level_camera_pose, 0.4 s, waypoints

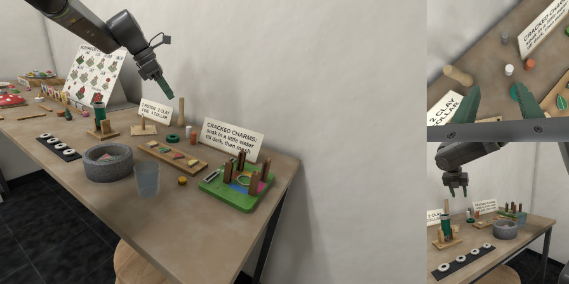R -138 157 696, 54 84 12, 24 -1 -97, 50. Base. Camera 1114, 4 43 90, 100 -9 0
R465539424554584512524499403050 B500500500

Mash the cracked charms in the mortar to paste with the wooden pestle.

R467541445556582511519500402050
